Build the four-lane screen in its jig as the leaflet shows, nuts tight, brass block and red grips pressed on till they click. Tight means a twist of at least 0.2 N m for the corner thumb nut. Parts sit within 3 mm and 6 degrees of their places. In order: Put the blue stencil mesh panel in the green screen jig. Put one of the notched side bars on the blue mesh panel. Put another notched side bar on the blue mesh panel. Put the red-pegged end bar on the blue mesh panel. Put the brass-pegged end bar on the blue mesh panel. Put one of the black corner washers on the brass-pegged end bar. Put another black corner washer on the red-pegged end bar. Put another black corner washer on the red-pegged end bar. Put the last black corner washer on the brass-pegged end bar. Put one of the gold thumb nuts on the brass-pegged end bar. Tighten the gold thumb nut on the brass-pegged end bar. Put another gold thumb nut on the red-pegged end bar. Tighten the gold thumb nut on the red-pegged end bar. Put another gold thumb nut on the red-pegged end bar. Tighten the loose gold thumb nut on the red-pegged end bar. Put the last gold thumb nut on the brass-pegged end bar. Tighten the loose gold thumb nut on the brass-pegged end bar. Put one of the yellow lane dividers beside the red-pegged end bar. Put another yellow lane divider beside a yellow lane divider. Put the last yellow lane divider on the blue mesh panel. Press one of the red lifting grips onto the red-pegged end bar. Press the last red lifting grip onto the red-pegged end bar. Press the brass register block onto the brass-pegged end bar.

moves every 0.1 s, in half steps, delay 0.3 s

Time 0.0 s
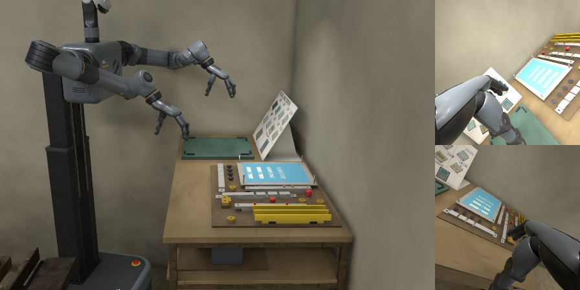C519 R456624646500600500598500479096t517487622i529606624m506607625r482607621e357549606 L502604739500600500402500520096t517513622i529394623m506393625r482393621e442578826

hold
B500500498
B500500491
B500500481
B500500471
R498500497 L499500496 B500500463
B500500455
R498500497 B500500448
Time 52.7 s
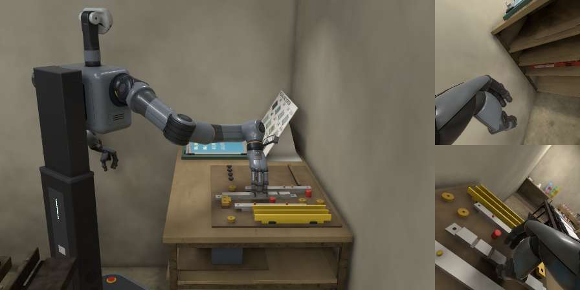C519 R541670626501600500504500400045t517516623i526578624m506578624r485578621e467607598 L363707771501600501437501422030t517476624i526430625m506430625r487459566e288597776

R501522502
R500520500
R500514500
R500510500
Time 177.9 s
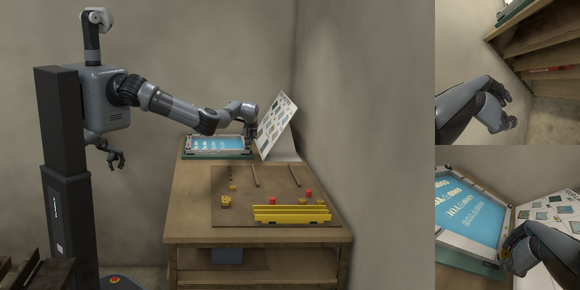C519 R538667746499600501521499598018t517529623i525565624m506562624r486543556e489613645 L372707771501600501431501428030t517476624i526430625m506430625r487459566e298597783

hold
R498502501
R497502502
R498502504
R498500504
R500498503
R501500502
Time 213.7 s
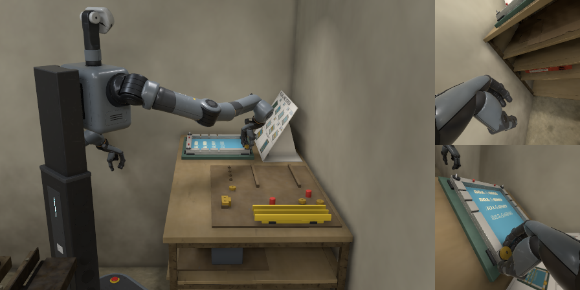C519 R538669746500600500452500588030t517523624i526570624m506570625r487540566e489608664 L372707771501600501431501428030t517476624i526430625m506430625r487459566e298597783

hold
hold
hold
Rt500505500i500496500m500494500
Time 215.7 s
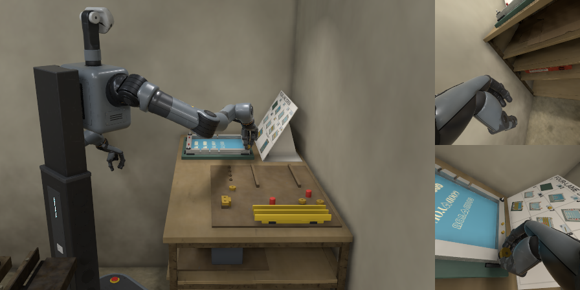C519 R538669746500600500549500587016t516531623i525565624m506563624r487541560e488614644 L372707771501600501431501428030t517476624i526430625m506430625r487459566e298597783

Rt505527489r500501498
R502498499500502500500
R500498500500514500500
R500498500498530501500
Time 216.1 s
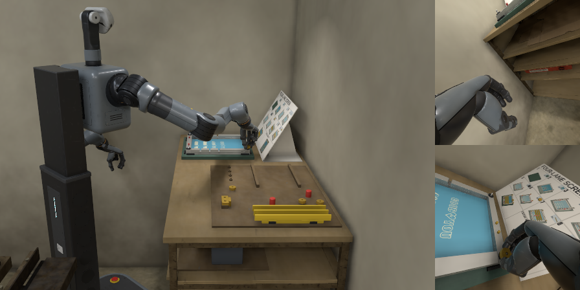C519 R538669746500600501561499579016t516531623i525565624m506563624r487542558e487617643 L372707771501600501430501428030t517476624i526430625m506430625r487459566e298597783

R500498500498544501500
R501500502500552500500e492516522
R500498500500556500500
R500498500500558500500
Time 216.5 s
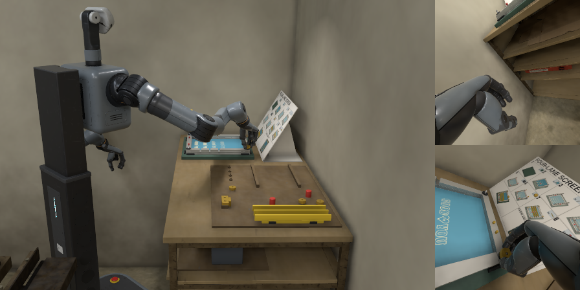C519 R538669746500600500573500569016t516531623i525565624m506563624r486542556e486618644 L372707771501600501431501428030t517476624i526430625m506430625r487459566e298597783

R501500502500558500500
R500498500499554498500
R500498500499534498500t508528489i499486495m500487495r500501500
hold
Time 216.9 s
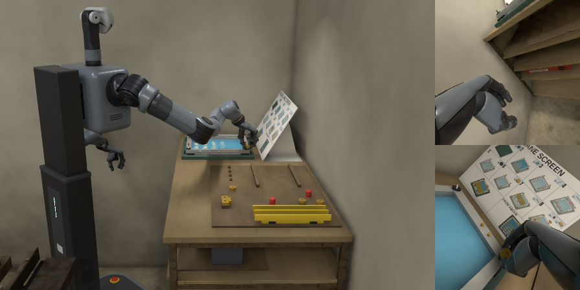C519 R538669746499600501594500533016t514531623i525564624m506563624r486542556e484622650 L372707771501600501431501428030t517476624i526430625m506430625r487459566e298597783

hold
R502498499500514500500t510528489
R502500499500528500500
R500500500500538500500e496498537
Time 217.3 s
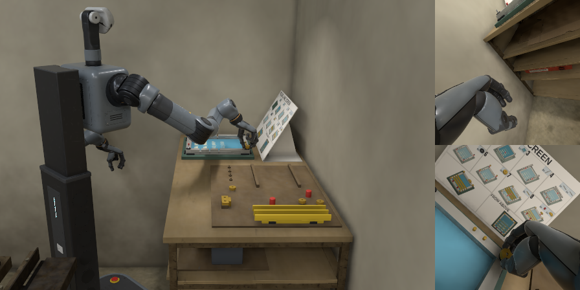C519 R538669746500600500599500513016t514531623i525564624m506563625r486543556e482624656 L372707771501600501431501428030t517476624i526430625m506430625r487459566e298597783

R500498500500544500500
R500498500498530501500
hold
R500498500500502500500t510529489
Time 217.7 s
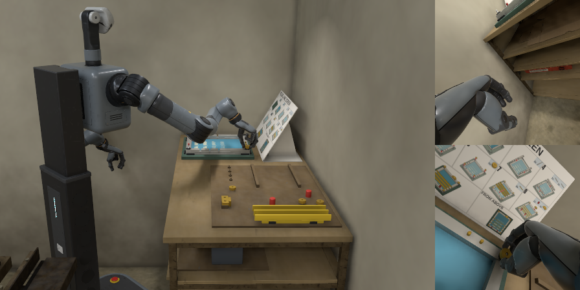C519 R538669746500600501600500491016t514530623i525564624m506562625r486543556e481625661 L372707771501600501431501428030t517476624i526430625m506430625r487459566e298597783

hold
R501500502500504500500
R501500502500516500500
R501500502500530500500
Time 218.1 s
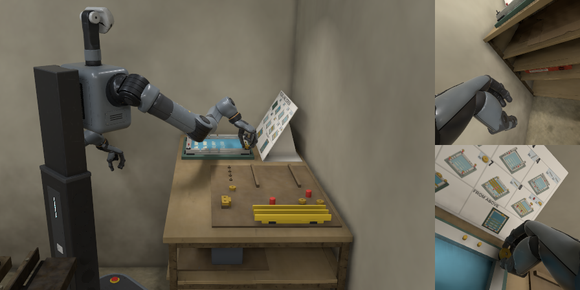C519 R538669746500600500598500483016t515530623i525564624m506562624r486543556e481624665 L372707771501600501430501428030t517476624i526430625m506430625r487459566e298597783

R500500503500544500500
R500500503500550500500t511529488m500489495
R501500504500534500500
hold
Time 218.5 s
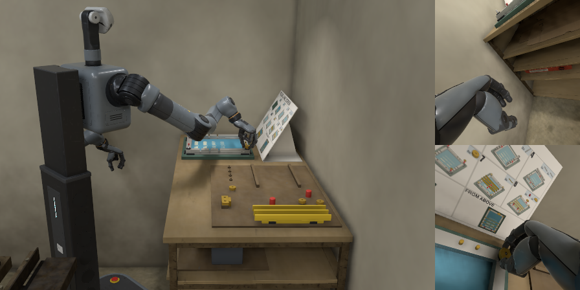C519 R538669746500600500595500468016t515530623i525564624m506561624r486543556e480624668 L372707771501600501430501428030t517476624i526430625m506430625r487459566e298597783

Ri499484495m500493497
hold
R502498503t510522492i499488496m500495497
Rt503507498i500496499m500498499
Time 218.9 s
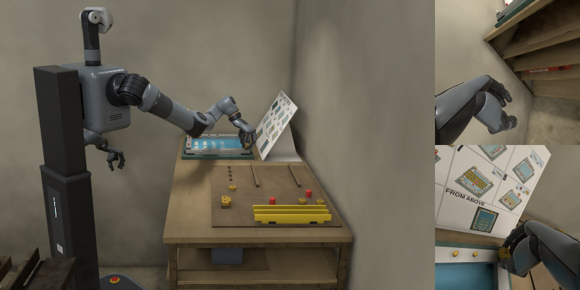C519 R537669745500600500587500450014t514531623i525565624m506559624r486543556e477624676 L372707771501600501430501428030t517476624i526430625m506430625r487459566e298597783

Rt500499500i500501500m500501500
Rt500499500i500501500
R502498503t501499500i500502500m500502500
Rt501499500i500502500m500502500
Rt502495500i501506500m500508500r500499502
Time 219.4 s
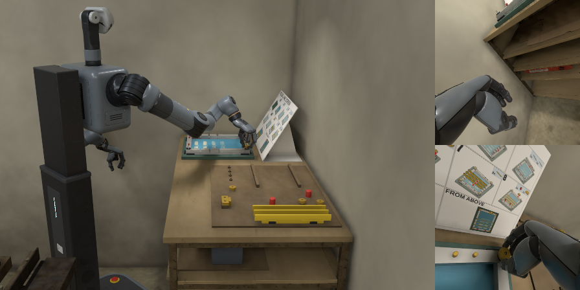C519 R538669746500600500587500450018t513529623i525566625m506561624r486543556e477624676 L372707771501600501430501428030t517476624i526430625m506430625r487459566e298597783

Rt503494500i500505500m500509500r500499505
Rt504494500i500502500m500508500r500499505
Rt502498500i500499500m500503500r500499505
Rt501501500r500499505
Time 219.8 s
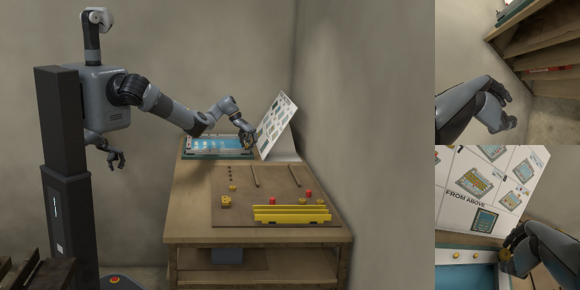C519 R538669746500600500587500450026t514525623i526570625m506566624r486543557e477623676 L372707771501600501431501428030t517476624i526430625m506430625r487459566e298597783

Rr500499504
Rr500499503
hold
hold
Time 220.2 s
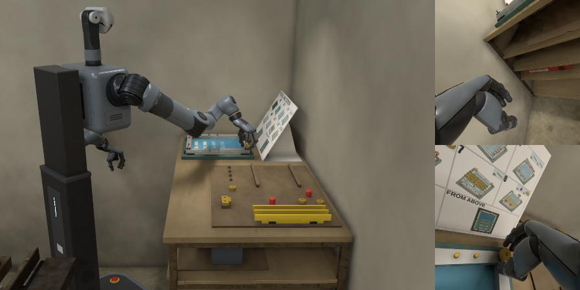C519 R538669746500600500587500450032t517522623i526570625m506571624r487541564e477623676 L372707771501600501431501428030t517476624i526430625m506430625r487459566e298597783

hold
R499500498
hold
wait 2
R500480500t500498500i500502500m500501500
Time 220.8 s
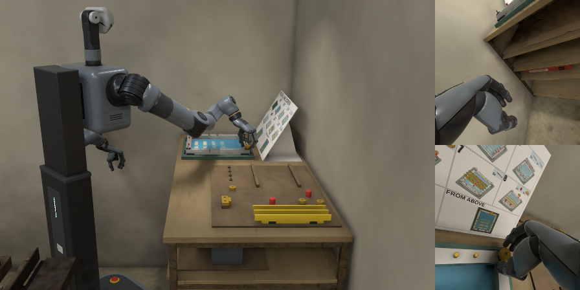C519 R538669746500600500587500450031t517523623i526570625m506571624r487540566e477623676 L372707771501600501431501428030t517476624i526430625m506430625r487459566e298597783

R502462493
R519462459500502500500
R535476421500504500500e523502433
R545488396500504500500e524504415
R550494386500504500500e518504409
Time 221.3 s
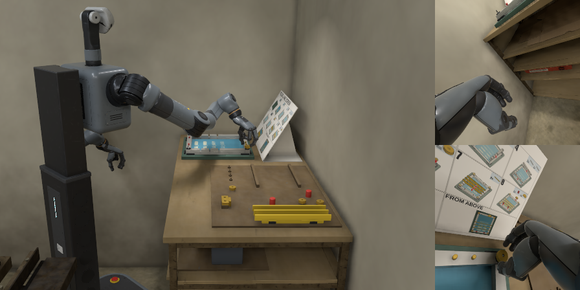C519 R538664745500600500587500450034t517522623i526572625m506572624r487540566e479623673 L372707771501600501431501428030t517476624i526430625m506430625r487459566e298597783

R552498385500506500500e512500412
R550498386500506500500
R549498387500506500500
R550500386498506501500
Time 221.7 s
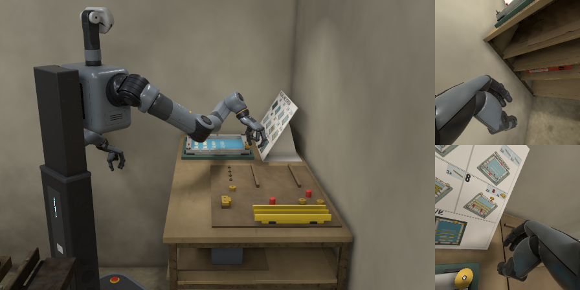C519 R547661725500600500585500447034t517521623i526572625m506572624r487540566e483624658 L372707771501600501430501428030t517476624i526430625m506430625r487459566e298597783

R552500385498506501500
R550500386500506500500e497482431
R550500386500506500500e496478434
R550500386500506500500
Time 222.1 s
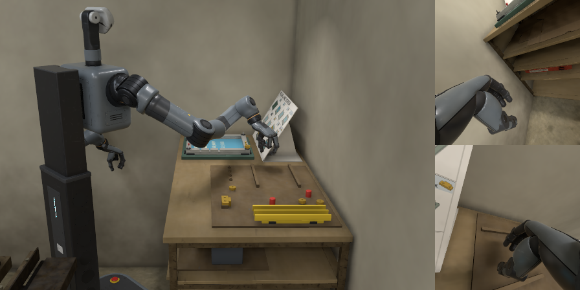C519 R559661697500600500582500443034t517521623i526572625m506572624r487540566e483622637 L372707771501600501431501428030t517476624i526430625m506430625r487459566e298597783

R550500386500506500500
R549502385499506498500
R549502385499506498500
R550502386
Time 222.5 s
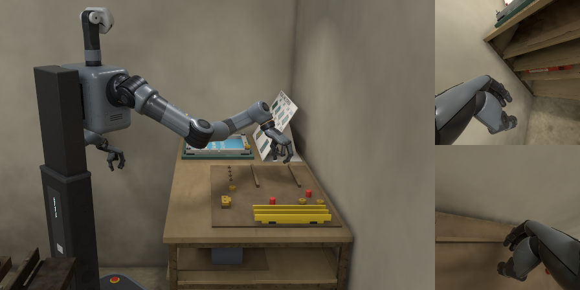C519 R569661675500600500580500440034t517521623i526572625m506572624r487540566e482619627 L372707771501600501430501428030t517476624i526430625m506430625r487459566e298597783

R550504386500504500500e500476477
R549506387500506500500e504476486
R549508387500506497500
R548514390500506497500
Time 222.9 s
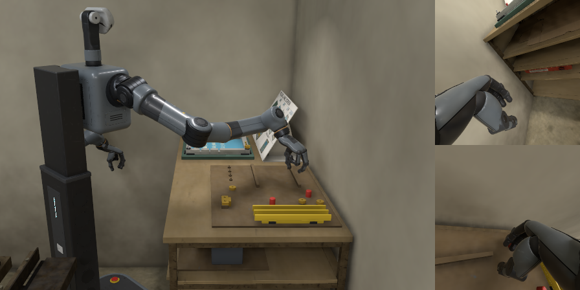C519 R581661646500600500578500437034t517521623i526572625m506572624r487540566e481613618 L372707771501600501431501428030t517476624i526430625m506430625r487459566e298597783

R543528402
R536540423499504498500
R521542455
R507536487
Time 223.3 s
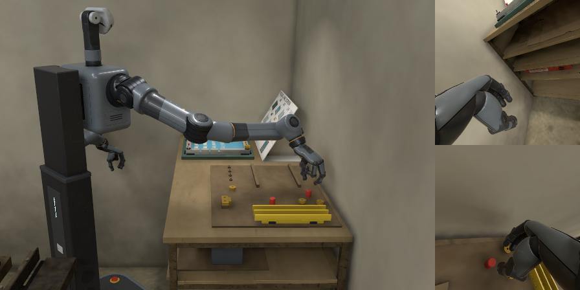C519 R590663624500600501575501434035t517521623i526572625m506572624r487540566e482611619 L372707771501600501431501428030t517476624i526430625m506430625r487459566e298597783

R500522500
hold
hold
hold
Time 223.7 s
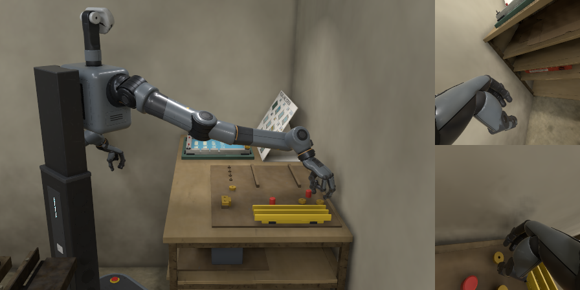C519 R595671613500600501574501433035t517521623i526572625m506572624r487540566e486611627 L372707771501600501431501428030t517476624i526430625m506430625r487459566e298597783

hold
hold
hold
R500500503
hold
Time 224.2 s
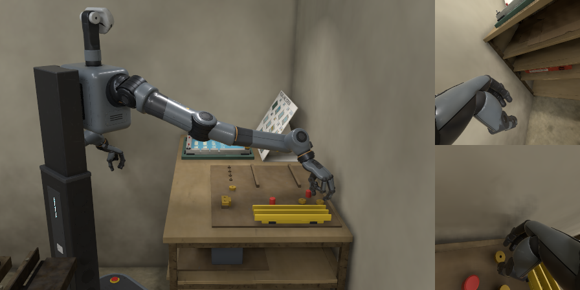C519 R595672613501600500574500433035t517521623i526572625m506572624r487540566e486612627 L372707771501600501431501428030t517476624i526430625m506430625r487459566e298597783

hold
hold
R501506502
R500514503
R500520503
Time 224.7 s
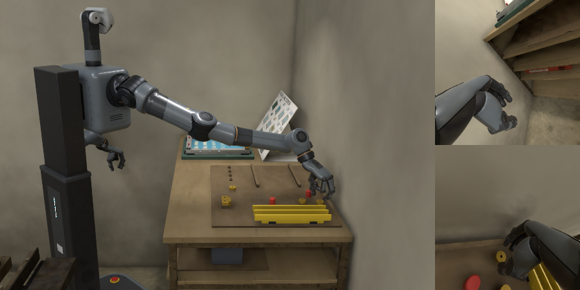C519 R595672613501600500574500433035t517521623i526572625m506572624r487540566e486612627 L372707771501600501431501428030t517476624i526430625m506430625r487459566e298597783

R500522500
R500516500
R500512500
hold
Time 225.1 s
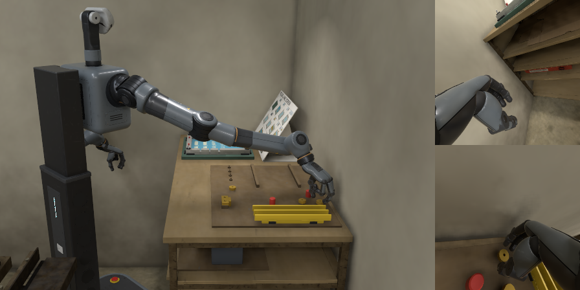C519 R595676614500600500574500433035t517521623i526572625m506572624r487540566e486613630 L372707771501600501431501428030t517476624i526430625m506430625r487459566e298597783

hold
hold
hold
Rt500502500i500498500m500498500
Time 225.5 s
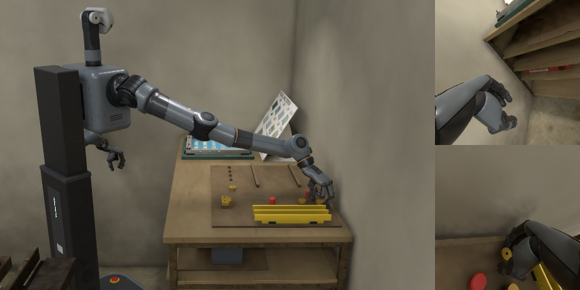C519 R595678614501600500574500433035t517521623i526572625m506572624r487540566e487613632 L372707771501600501431501428030t517476624i526430625m506430625r487459566e298597783

Rt500504500i500495500m500496500
hold
Rt500504500i500495500m500496500
Ri500495500m500496500
Rt500503500i500495500m500496500
Rt500503500i500495500m500496500
Rt500503500i500495500m500496500
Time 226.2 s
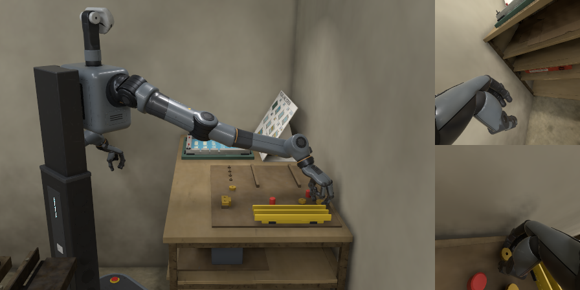C519 R595678614501600500574500433026t517525623i525567625m506568624r487540566e487613632 L372707771501600501431501428030t517476624i526430625m506430625r487459566e298597783

Rt500501500i500499500m500501500
Rt500505499i500498499m500499499r500500499
Rt501510497i500496498m500497498r500500497
Rt501511497i500495498m500495498
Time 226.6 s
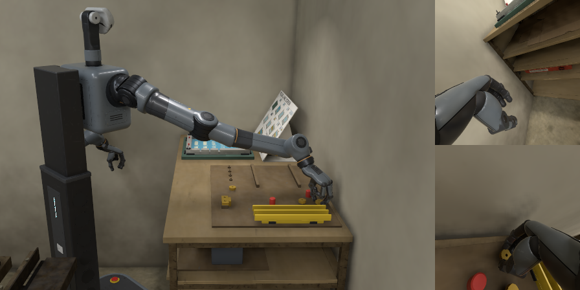C519 R595678614501600500574500433020t517527623i525563625m506564625r487540566e487613632 L372707771501600501431501428030t517476624i526430625m506430625r487459566e298597783

Rt501511497i499494498m500494498r500500497
Rr500500497
Ri499493498
Rr500500497
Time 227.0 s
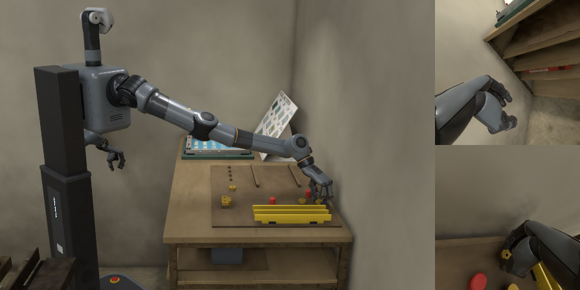C519 R595678614501600500574500433018t517529623i525563624m506564624r487540564e487613632 L372707771501600501431501428030t517476624i526430625m506430625r487459566e298597783

Rt501511497
R500496500r500501497
R500482500500498500500
R497466502500494500500
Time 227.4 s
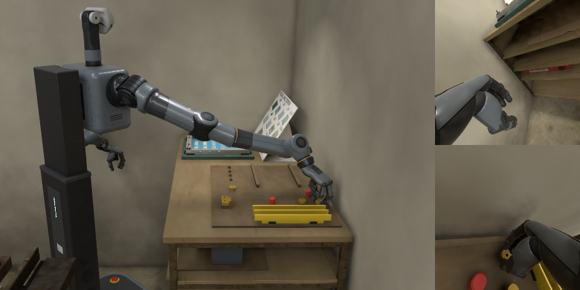C519 R595678614501600500574500433018t517529623i525562624m506564624r487540560e487613632 L372707771501600501431501428030t517476624i526430625m506430625r487459566e298597783

R483452514500486500500r500501498
R468442528500478500500e466502415
R452442543500472500500
R433454563501464502500
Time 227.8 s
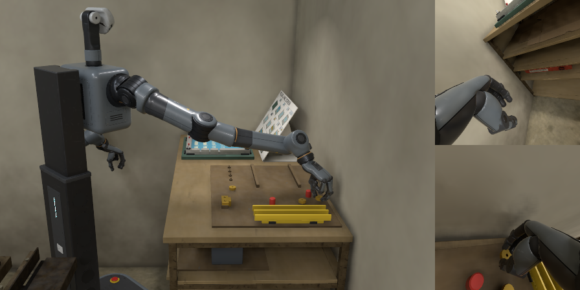C519 R595673615501600500576500435018t517529623i525562624m506564624r487541558e485613628 L372707771501600501431501428030t517476624i526430625m506430625r487459566e298597783

R417470582501460502500
R412482588501458502500
R410488589500456503500
R410492589500454503500
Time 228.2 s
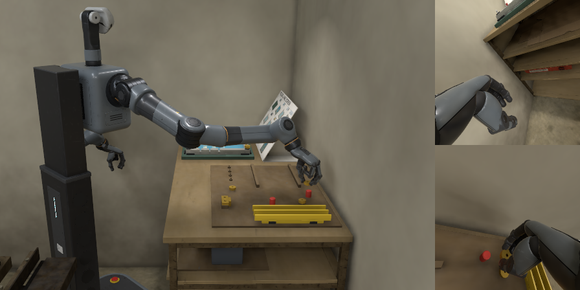C519 R583662626501600500589499455018t517529623i525562624m506564624r487542556e476612609 L372707771501600501430501428030t517476624i526430625m506430625r487459566e298597783

R412496588502452503500e465496466
R412498588502450503500e471490470
R410496589501450502500
R410498589501450502500
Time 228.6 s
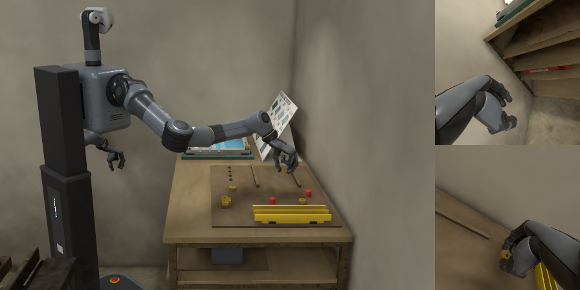C519 R564659646501600499599499487018t517529623i525562624m506564624r487542556e465612597 L372707771501600501431501428030t517476624i526430625m506430625r487459566e298597783

R412498588501450502500
R413500590501448502500e497488492
R413500590501448502500
R410500589502448503500
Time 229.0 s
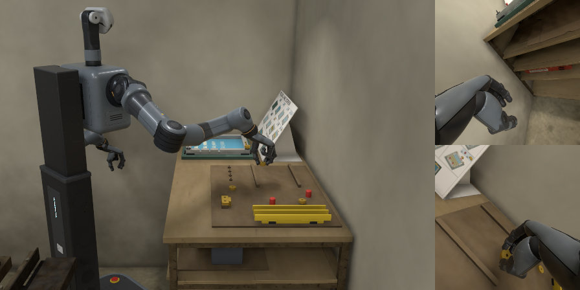C519 R544658665501600500597499524018t517529623i525562624m506564624r487542556e460611591 L372707771501600501431501428030t517476624i526430625m506430625r487459566e298597783

R410498589501448502500
R413500590501448502500
R413500590501448502500
R411500591501450502500
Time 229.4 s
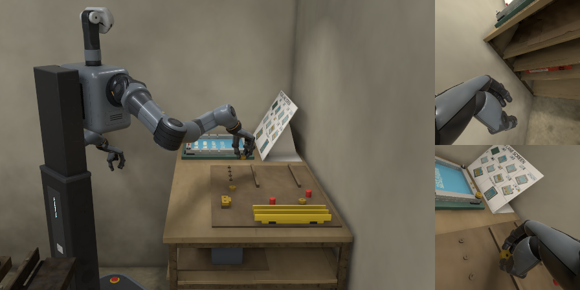C519 R525658685501600500581499559018t517529623i525562624m506564624r487542556e460609591 L372707771501600501431501428030t517476624i526430625m506430625r487459566e298597783

R411500591501452502500
R413500590501452502500
R413500590501454502500
R411500591501454502500
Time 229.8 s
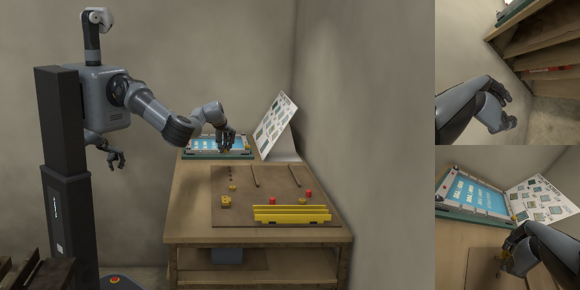C519 R506658704501600500553500585018t517529623i525562624m506564624r487542556e466607596 L372707771501600501431501428030t517476624i526430625m506430625r487459566e298597783

R411502591501456502500
R411502591501458502500
R414502588503460500500t502511497m500494498r500501500
R421504581503466500500
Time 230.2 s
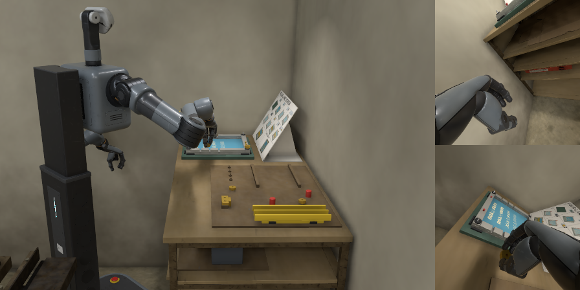C519 R487658723500600499521500598018t517529623i525562624m506564624r487542556e475612608 L372707771501600501431501428030t517476624i526430625m506430625r487459566e298597783

R437508563501472502500
R465516536501480502500
R486516514501490502500
R495508504501496502500
